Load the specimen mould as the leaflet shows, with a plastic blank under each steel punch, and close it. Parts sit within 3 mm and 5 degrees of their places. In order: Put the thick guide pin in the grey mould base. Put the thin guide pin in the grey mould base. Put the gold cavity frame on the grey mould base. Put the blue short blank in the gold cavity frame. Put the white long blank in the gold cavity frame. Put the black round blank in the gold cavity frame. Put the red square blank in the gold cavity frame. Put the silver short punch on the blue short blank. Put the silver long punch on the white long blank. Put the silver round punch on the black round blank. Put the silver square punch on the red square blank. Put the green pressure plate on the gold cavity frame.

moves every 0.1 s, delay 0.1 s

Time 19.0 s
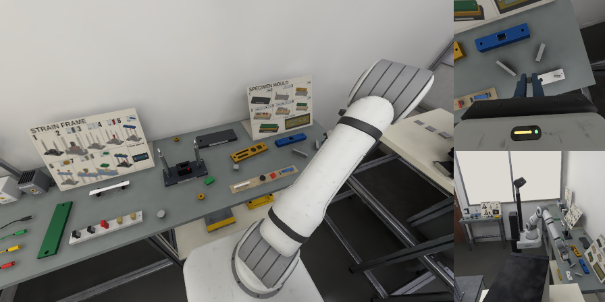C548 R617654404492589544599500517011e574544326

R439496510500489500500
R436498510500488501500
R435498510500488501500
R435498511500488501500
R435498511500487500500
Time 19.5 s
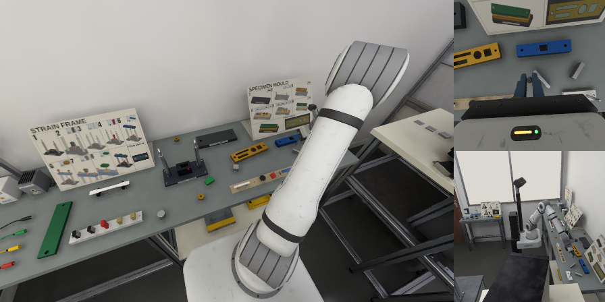C548 R585653408484589542593500536011e560537327

R436498510500487500500
R436498510500488501500
R436498510500488501500
R436498510500488501500
R435498510500488500500
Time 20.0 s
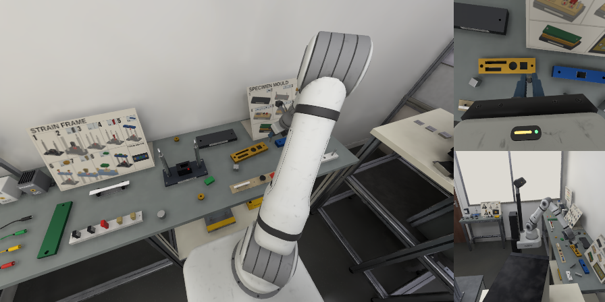C548 R551652413475589537583500556011e546534329

R435498510500488500500
R436498510500488501500
R436498510500488501500
R436498510500488501500
R436498510500488500500
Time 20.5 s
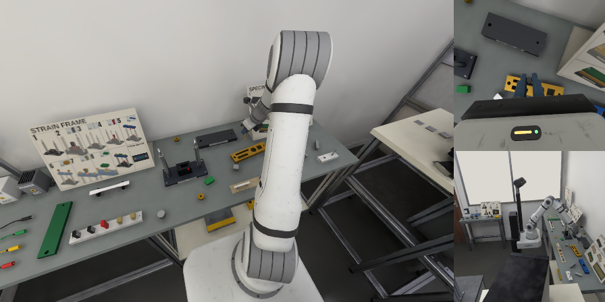C548 R517651418468590531569500573011e532534333

R436498511501488500500
R436498510501488500500
R436499510500488501500
R437499510500488501500
R442501509500489501500
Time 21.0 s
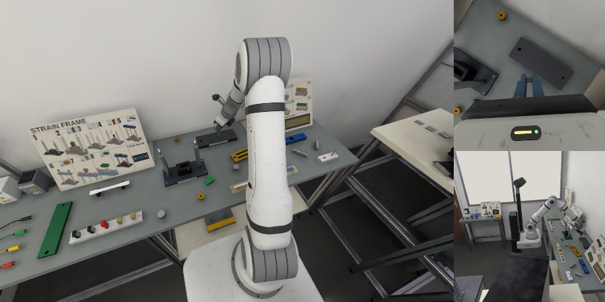C548 R484651423462590523552500586011e518538338

R449503508500490500500
R460508506500492500500
R471514505500494501500
R483518503
R492521501
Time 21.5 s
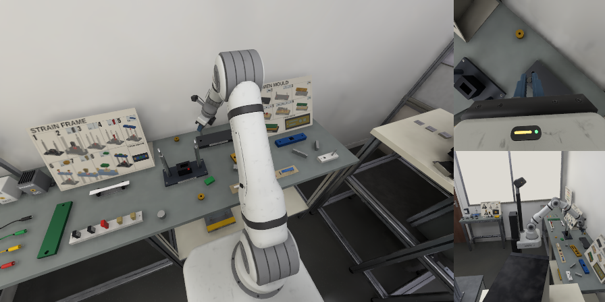C548 R462655426459589517538500592011e506546344

R498520500
R500517500
R501512500
R501507500
R501503500
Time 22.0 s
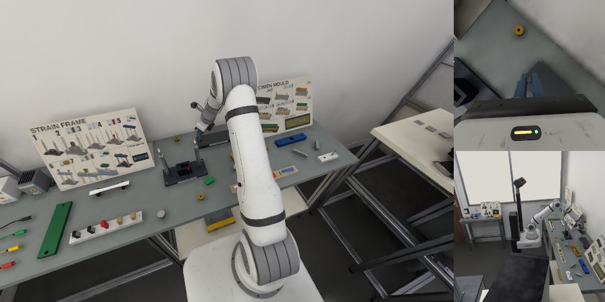C548 R461664426458589517538500592011e504551349

hold
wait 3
R500501501
R499503504501499499500
R499505507
R498506507
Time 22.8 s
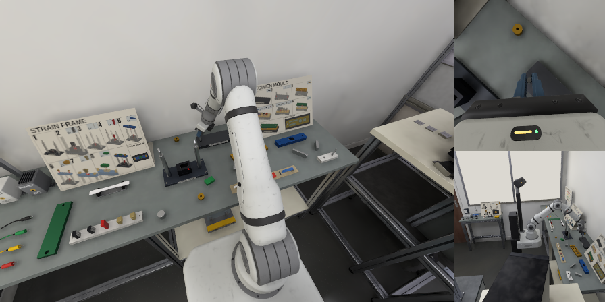C548 R460665428459590517538499593011e504552350

R499506505
R499506503
R500506501
R500506500
R500507500
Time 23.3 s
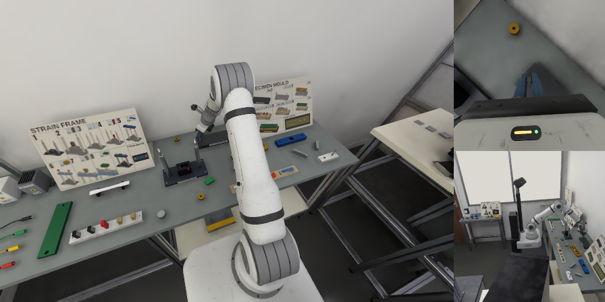C548 R460669430459590517537499593011e503555352

R500508500
R500508500
R500506500
hold
hold
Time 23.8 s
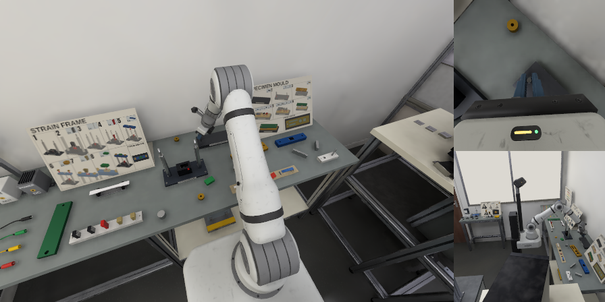C548 R460672430459590517537499593011e503557354

R500501500500500500517
hold
hold
hold
hold
hold
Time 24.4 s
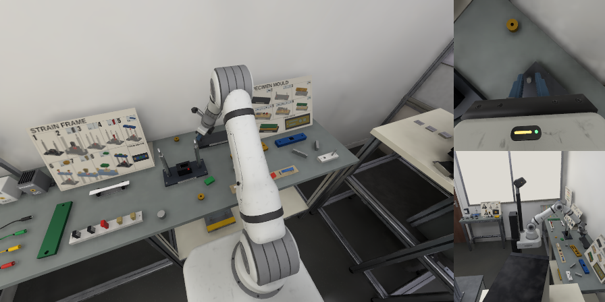C548 R460673430459589517537499593028e503557354

R501498499
R501495499
R501489500
R503483500501499499500
R510479499503495497500
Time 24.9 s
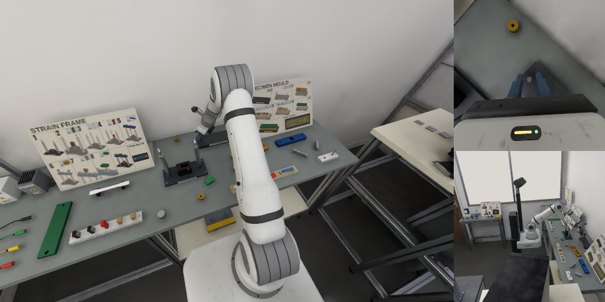C548 R460670430459589517538499593028e503556353

R520477497506489495500
R532479496510483492500
R545483495515477488500
R555490494518471485500
R562495493519467483500
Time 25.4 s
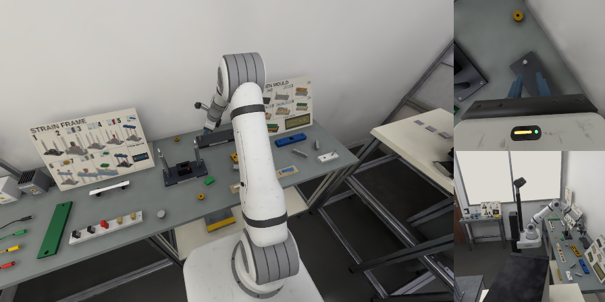C548 R473660428465591522514482597028e509547346

R566499492518464482500
R568499492517464480500
R568499492516464477500
R568499492515464475500
R568500491512463474500
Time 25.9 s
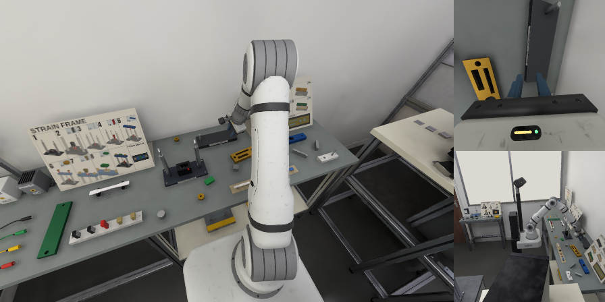C548 R507659425478591535447459574028e522539340

R569500491509464474500
R569500491506464473500
R569500491504464472500
R569500491501464471500
R569500491498464471500
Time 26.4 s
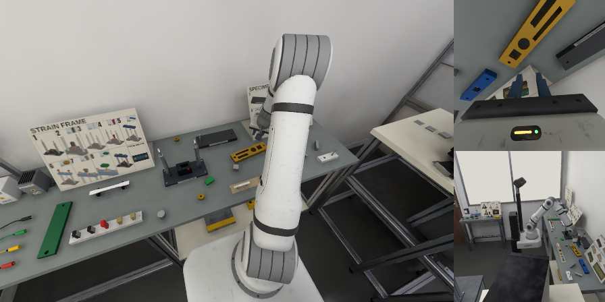C548 R543658421497591541402488517028e535536335

R569500491495464471500
R569500490493465472500
R570500489490465474500
R570499490487464475500
R570499490485464476500
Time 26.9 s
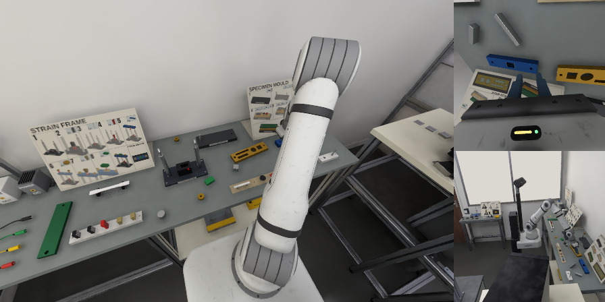C548 R578658416516591538418534454028e547537334

R569499490483464477500
R569499489481464479500
R569500489480464481500
R567500489479465483500
R563501490479467484500
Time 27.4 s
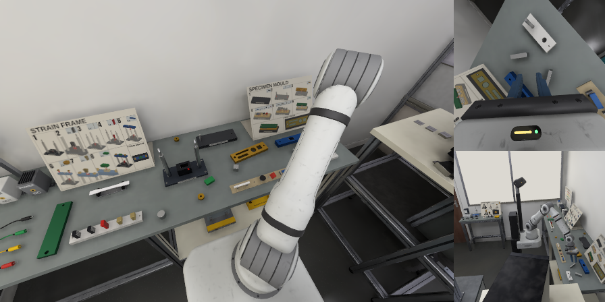C548 R614658411531591526479533408028e560543335

R555502492482472486500
R544504493485478489500
R531504495489484492500
R519504498493491495500
R509503499497496497500
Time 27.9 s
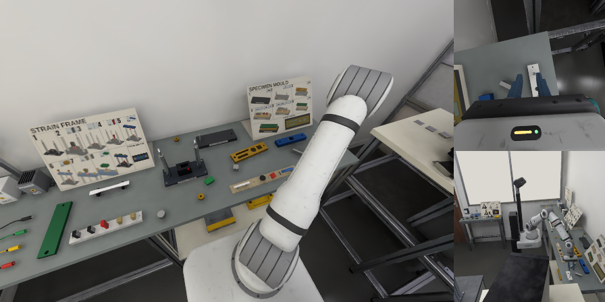C548 R639659407542589516528504404028e570552337

hold
R500500500500500500500
hold
hold
hold
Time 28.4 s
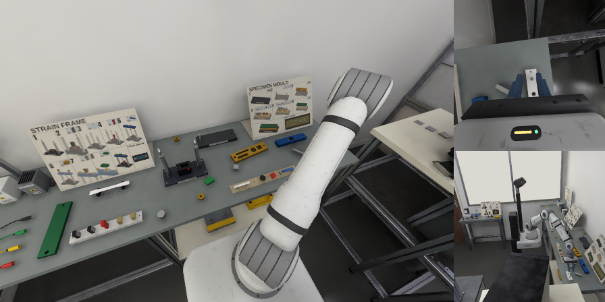C548 R642660407543589515532500405028e571553338

hold
R500503499
R500506498
R500510497
R501513497
R500517498
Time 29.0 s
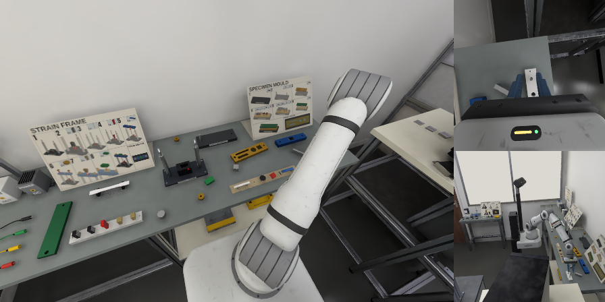C548 R641662406543589515532500405028e572554339

R500518499
R500517500
R500514500
R500509500
R500506500
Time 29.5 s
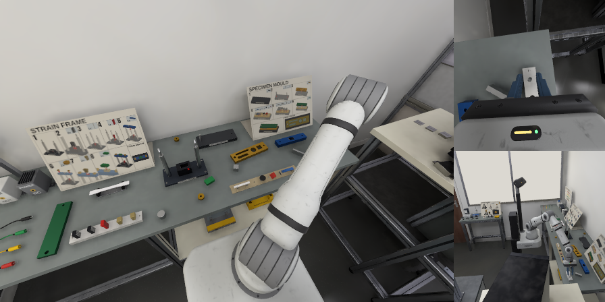C548 R642671406543589515532500405028e574558341

R500503500
hold
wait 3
R500500500500500500472
hold
hold
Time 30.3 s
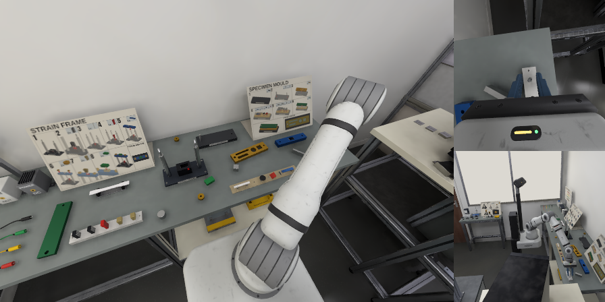C548 R642673406543589515532500405028e575559341

hold
hold
hold
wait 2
R500499500
R500497500
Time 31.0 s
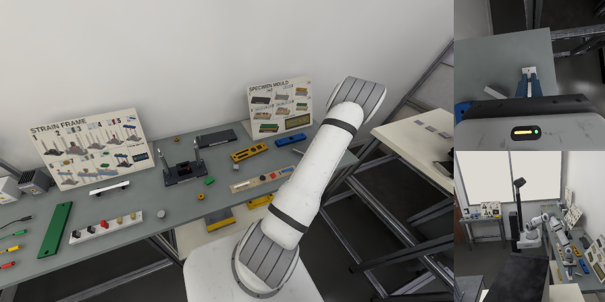C548 R642673406543589515532500405007e575559342

R500493500
R500487500
R499480500
R498473500500499500500
R492468502
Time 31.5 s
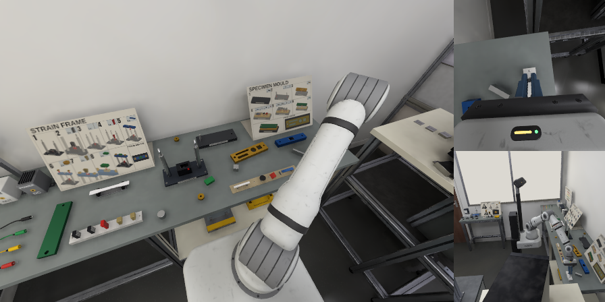C548 R641666406543589515532500405007e573556340

R483466505500498500500
R471467509500497500500
R460471513500495500500
R451476516500494500500
R444480518499493500500
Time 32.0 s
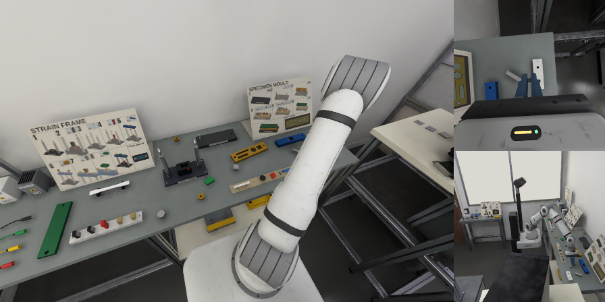C548 R628650410543589518538500407007e564546336

R439482518499492500500
R438484519500492501500
R438487519500492501500
R438490519500492501500
R437492520500492500500
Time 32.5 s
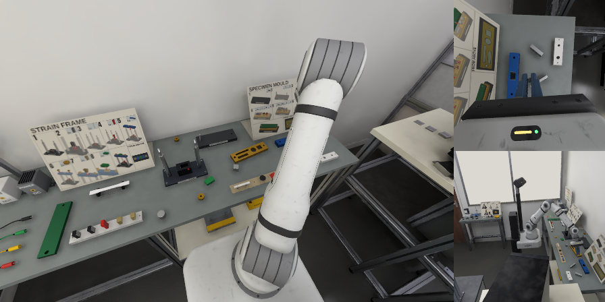C548 R596642419540589523550500413007e548538334

R436494520500493500500
R436497520500493500500
R436499520500492501500
R437502520500492501500
R437505519500492501500
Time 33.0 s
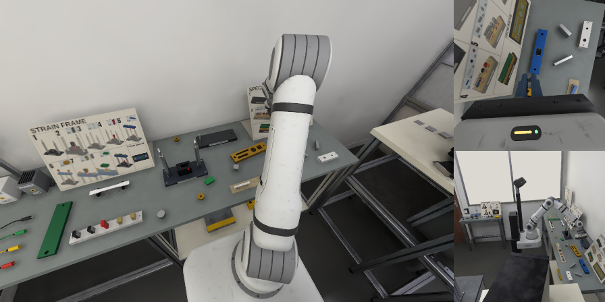C548 R562640429536589528561500421007e533536336

R437508519500492500500
R437509519500492500500
R438511519500492500500
R438513519501492501500
R442516518501493501500
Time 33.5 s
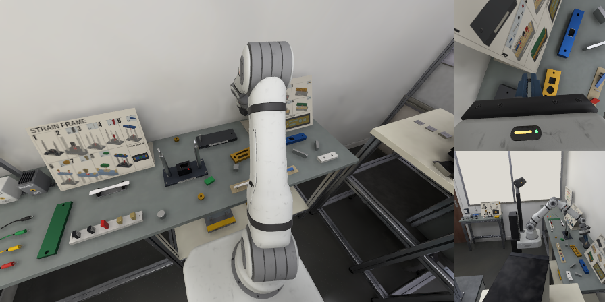C548 R529644439532589532572499430007e520541342

R449517516500494500500
R460519513500495500500
R471522509500496500500
R483524505500497501500
R492525502
